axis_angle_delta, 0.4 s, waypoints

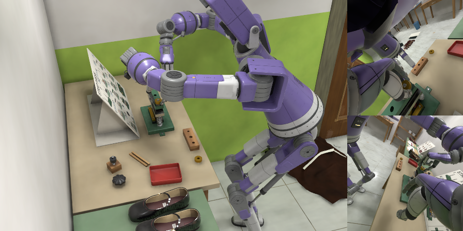R 421 -220 142, 0 0 -100, 0 100 0, 49, tips 15 15 124, 24 79 126, 7 79 126, -10 40 66. L 465 28 157, 0 0 -100, 99 -13 0, 22, tips 16 -28 124, 24 -64 125, 6 -66 125, -10 -43 56. Base. Camera 335 1490 1155, 4 -80 -59, -100 -2 -3

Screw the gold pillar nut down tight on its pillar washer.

right position: 0.0 -0.1 0.0; rotation: 0.87 -0.43 -0.24 0.1; thumb: 0.0 0.0 0.0; index: 0.0 0.1 0.0; middle: 0.0 0.1 0.0; ring: 0.0 0.0 -0.1
left position: -0.1 -0.2 0.1; rotation: 0.70 0.07 0.71 0.1; gripper: 2.5; thumb: 0.0 0.1 0.0; index: 0.0 -0.1 0.0; middle: 0.0 -0.1 0.0; ring: 0.0 0.0 0.0
base: 0.0 0.0 0.0
